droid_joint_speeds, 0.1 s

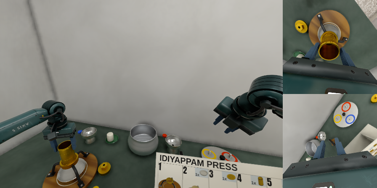R joints 79 66 -52 123 -110 100 101, 465 -310 336, 55 -11 -83, -69 -62 -38, 32. L joints 79 53 -74 80 -99 96 -144, 526 358 174, 1 1 -100, -17 98 1, 67. Torso joints 393. Base. Camera 122 -1 584, 94 -1 -33, -1 -100 0

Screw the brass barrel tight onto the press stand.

[0.00, 0.00, 0.00, 0.00, 0.00, 0.00, 0.00, 0.71, -0.03, -0.01, -0.01, 0.01, -0.01, -0.03, 0.01, 0.34, 0.000, 0.000, 0.000, 0.00]
